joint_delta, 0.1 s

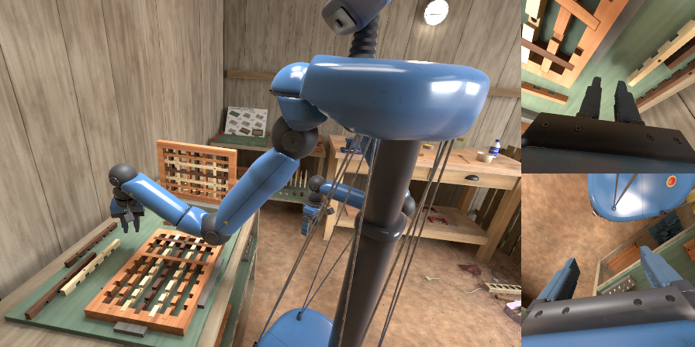R joints -9 -42 138 0 -96 8, 185 -200 800, 0 0 -100, 0 100 0, 94. L joints 28 27 94 11 -112 -57, 562 422 934, 22 -9 -97, 56 83 5, 24. Torso joints 659. Base. Camera -227 745 1472, 56 -73 -38, -78 -62 6

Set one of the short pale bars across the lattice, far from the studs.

R499500500500500501500 L515553400518518398500
